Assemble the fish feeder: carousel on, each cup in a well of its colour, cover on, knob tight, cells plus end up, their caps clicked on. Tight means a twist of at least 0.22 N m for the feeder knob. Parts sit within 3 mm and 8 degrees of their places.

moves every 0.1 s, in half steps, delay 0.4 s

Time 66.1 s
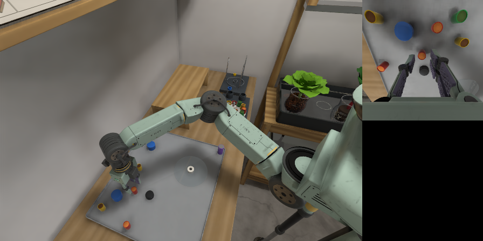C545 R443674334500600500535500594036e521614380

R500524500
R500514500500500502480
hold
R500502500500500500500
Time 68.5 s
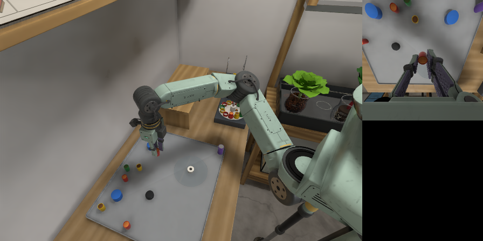C545 R471649361499600500535500594020e554604395

R597502595e602530509
R596502595
R597502597
R597502597
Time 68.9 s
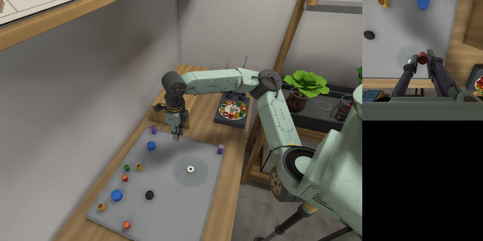C545 R493649383499600500535500594020e583608402

R594502592e585494474
R596502595e577490471
R596498595e566502475
R596500595e557512480
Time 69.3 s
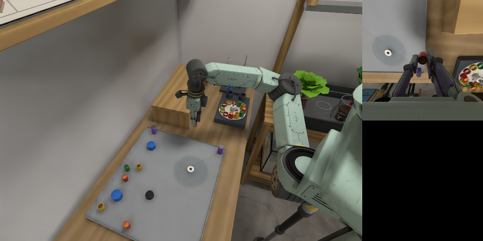C545 R510650401499600500535501594020e598613402

R594502592e548488473
R596502595502498498500e542486474
R597500595
R596504595
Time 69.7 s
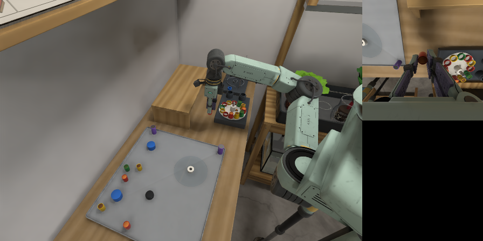C545 R532650423499600499535501594020e617614396

R594516594
R585528585
R569544569
R546554545
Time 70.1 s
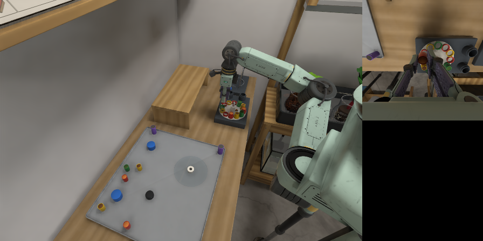C545 R552650443500600500534500594020e624613393

R519548521
R505534509
R500518502500500500500
hold
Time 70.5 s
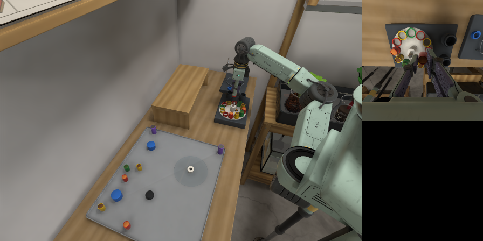C545 R568656459500600499534501594020e626618393

hold
R498500500
R498502500
R498514500
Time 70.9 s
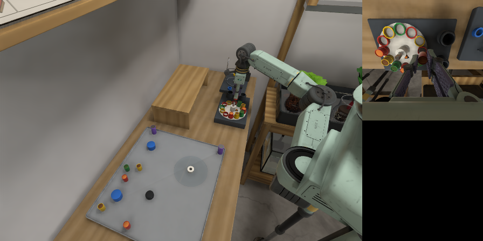C545 R570662461500600500534500594020e627621393

R498524500
R500530500
R500530500
R500528500
R500522500
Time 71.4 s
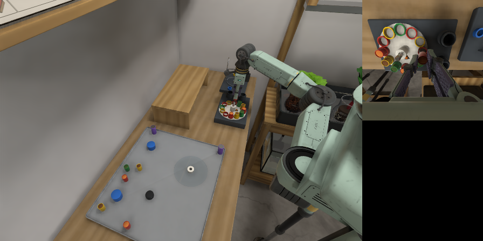C545 R570664461500600500534500594020e627622394

R500514500
hold
hold
R500502500500500500510
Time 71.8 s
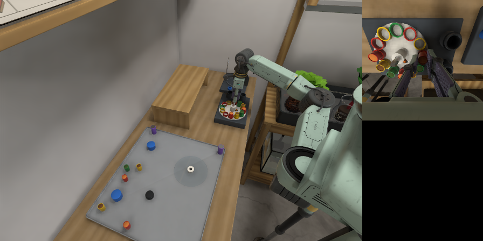C545 R569670461500600500534500594020e628625394

hold
R500500500
hold
R500490500
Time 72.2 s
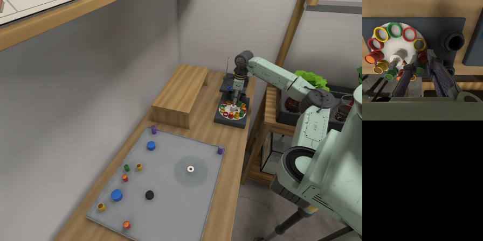C545 R569671461500600500534500594020e628625394

R500476500
R495452495500498500500
R486426488500496500500
R464416473500494500506
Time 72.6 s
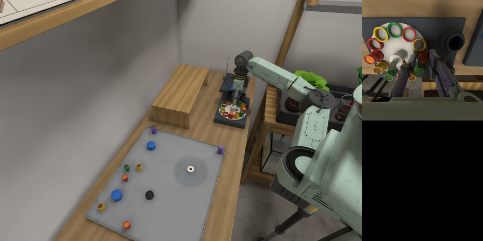C545 R569671461500600500534500594030e628625394

R434422450500492500500
R411448431500490500500
R398472421500490500500
R391490416498490500500
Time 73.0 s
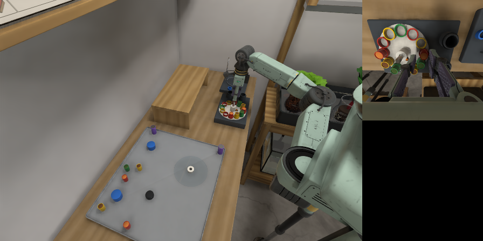C545 R568660459500600500533500595030e626618393

R391498416498490500500
R389500415498488500500
R389500413500488502500
R391500416500488502500
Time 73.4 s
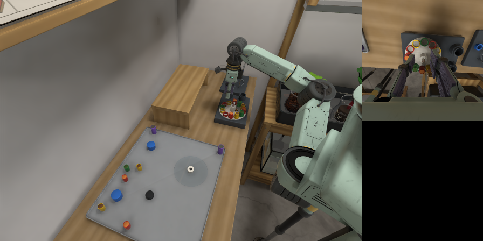C545 R549650444500600501526499597036e620613395

R391500416500488502500
R389500415498488500500
R391500416498488500500
R389500413500486502500
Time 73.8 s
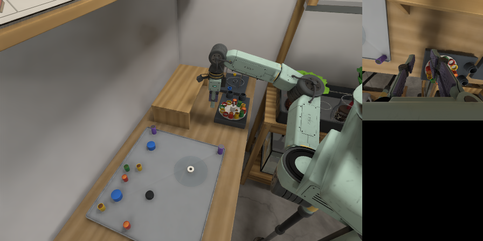C545 R527650427500600501518499598036e608610398

R391500414500486502500
R393500416500488502500
R393500418500488502500
R393502418500488500500
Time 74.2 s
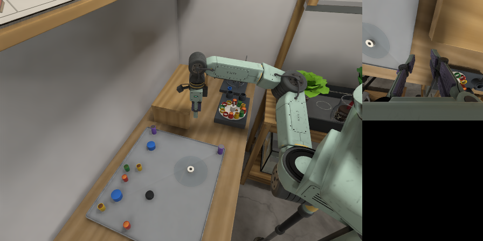C545 R507650411501600500511500599036e595607401

R391504416500488500500
R393510416500490502500
R393518418500490502500
R395534418500490502500
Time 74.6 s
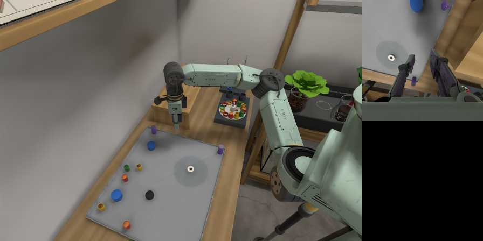C545 R482650391500600500500500600036e567605399

R402552425500490502500
R416572435500490502500
R441586457500492502500
R469582477500494502500
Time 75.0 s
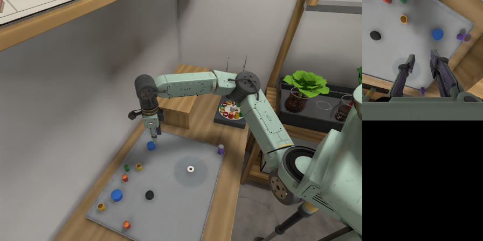C545 R460652373501600500492500600036e544606392

R487564492
R496538499500498502500
R500516502
hold
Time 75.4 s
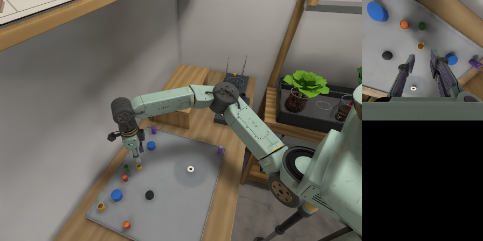C545 R445667361501600500486500599036e530614387

hold
R500508500
R502518500
R502528500
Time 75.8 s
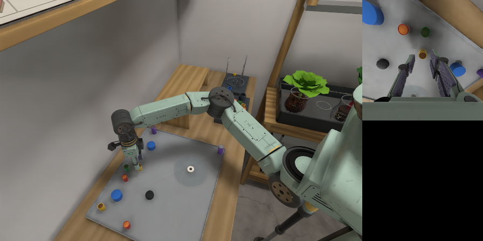C545 R444674360500600500485500599036e530616388

R502532500
R500526500
R500514502500500500480
hold
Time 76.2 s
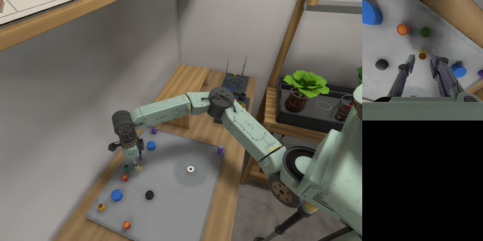C545 R444677361500600500485500599036e530618389

R500502500
hold
hold
hold
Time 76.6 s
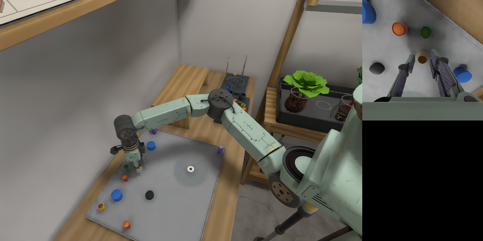C545 R444681361500600500485500599032e530619389

R500498500500500500495
R500484500
R502464500
R509434505
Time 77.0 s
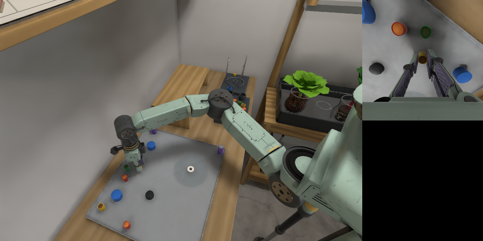C545 R444681361500600500485500599020e530619389

R526414516
R556416534
R587430553500500500500
R608460564
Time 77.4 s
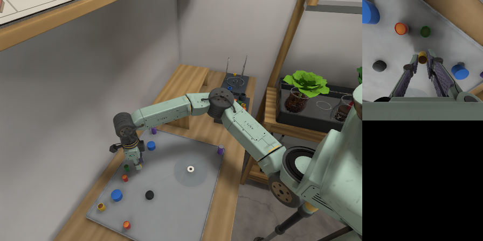C545 R445674361500600500485500599020e531616389

R617482569
R623496574498498498500
R623498574e627512532
R621500574
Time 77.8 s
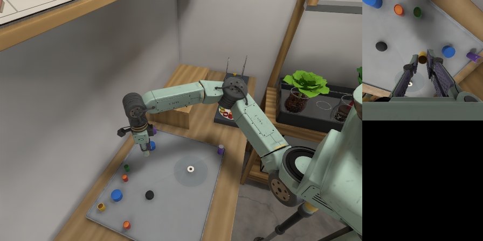C545 R460660370499600500485499599020e548608395

R620502578
R618502582
R615502585
R609502586500498498500
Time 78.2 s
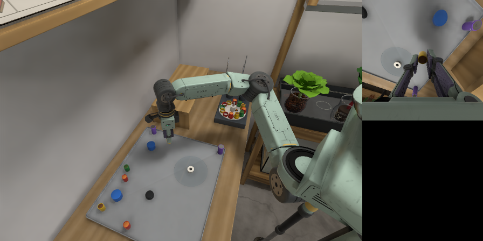C545 R482659384499600500484500599020e567609401

R607502588
R608502594
R601500597
R601502601
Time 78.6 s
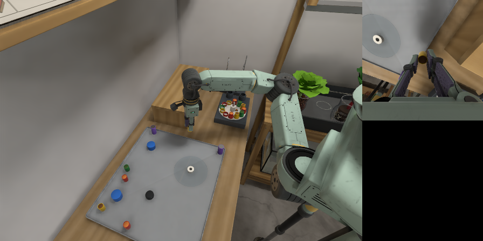C545 R508659403499600500483500599020e598613402

R596502603
R594502604e544494478
R592500606e531480478
R592500608502498498500
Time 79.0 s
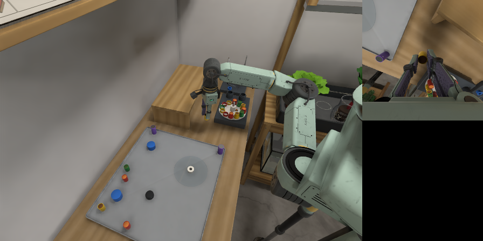C545 R529659423499600499483501599020e614617399

R588504604
R576508588
R562510572
R540514546
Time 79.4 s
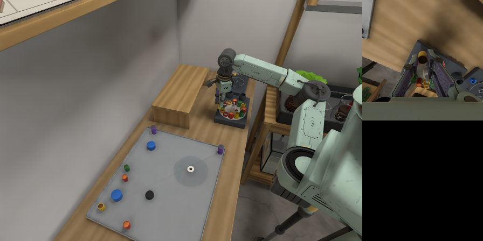C545 R548659445500600499483501598020e621616395

R518518527
R505514511
hold
hold
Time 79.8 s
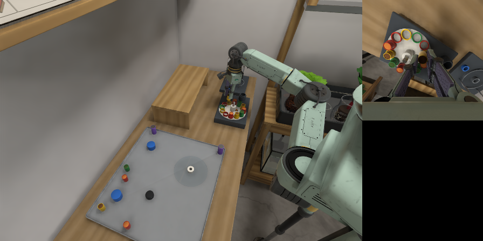C545 R561660459500600499482501598020e622618396

R500512500
R502524500
R502532500
R500530500
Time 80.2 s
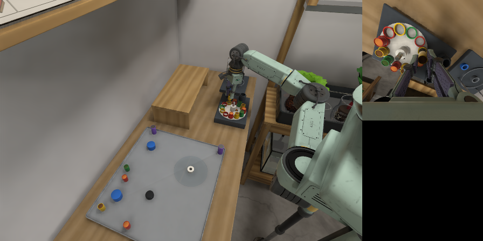C545 R562663462500600500482500598020e622619396

R500528500
R500522500
R500512500
hold
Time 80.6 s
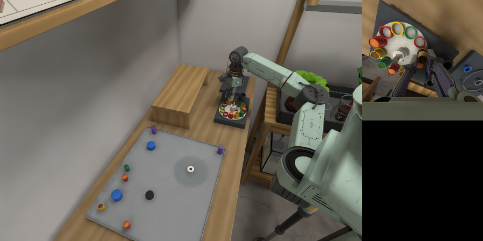C545 R562668462500600500482500598020e623622396

hold
R500502500500500500510
hold
hold
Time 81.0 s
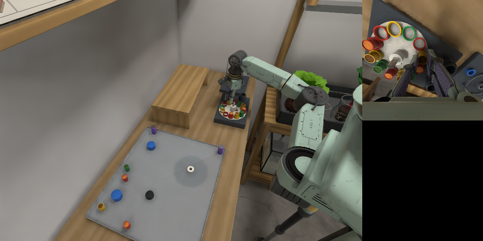C545 R562671462500600500482500598020e623623396

hold
R500490500
R500476500
R491462491500496500500
R477452476500490500500
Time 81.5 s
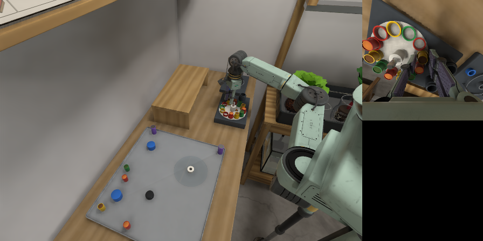C545 R562671462500600500482500598030e623624396

R456454453500484500506
R433464430500482500500
R416480411500480500500
R408492406500478500500
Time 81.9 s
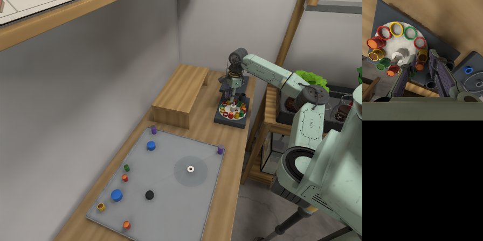C545 R562667461500600500481500598030e623621396

R405498403498474500500
R405498403498474500500
R407500404498474502500
R408500406498472502500
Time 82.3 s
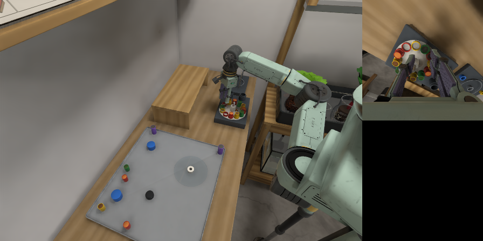C545 R548660445500600501468499595036e620617396

R405500403498470502500
R406500406500470500500
R408502406500470500500
R408500406498470502500
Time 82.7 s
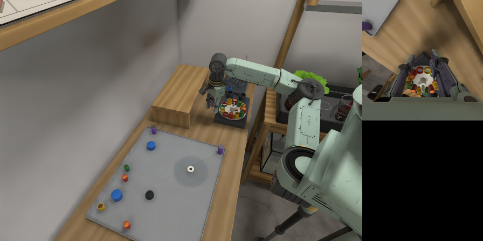C545 R531659428500600501453500588036e614615398

R406500410498470502500
R402500409500470502500
R402500409500470500500
R403500413500470500500
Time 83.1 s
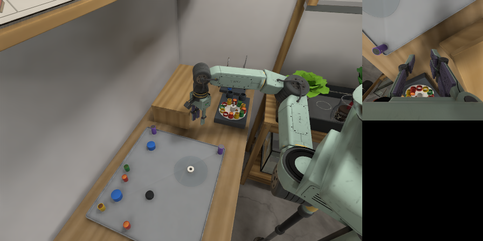C545 R510659405500600501433500574036e596613402

R399500413498470500500
R399500417498470502500
R396500420500470502500
R392500424500472502500
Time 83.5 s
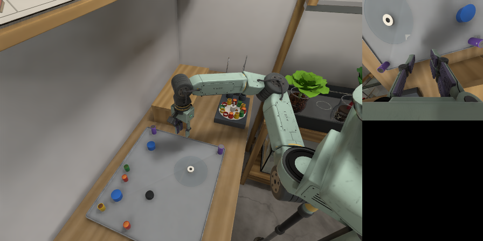C545 R490659386500600501418500558036e574611403

R391500430500474502500
R386502435500474502500
R384508439502476502500
R383520443502478502500
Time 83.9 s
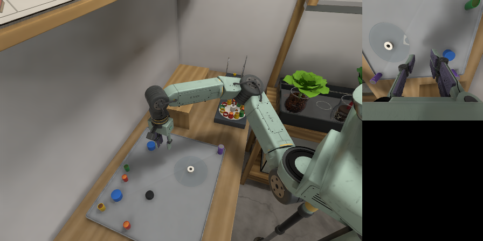C545 R469659369501600500408501539036e550611397

R400538451500480502500
R423560463500480502500
R451564479501484504500
R477554493501490504500
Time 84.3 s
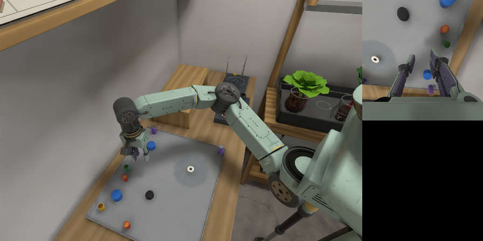C545 R445660355501600500402501522036e526614384

R493532503500496502500
hold
R500504502
hold
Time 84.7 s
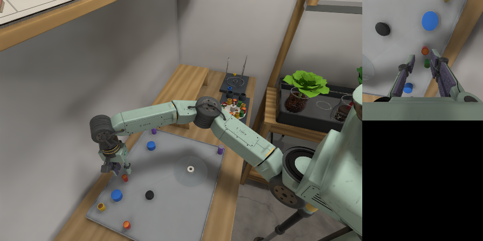C545 R431671347501600500400501509036e516621377

hold
R500508500
R500518500
R500528500
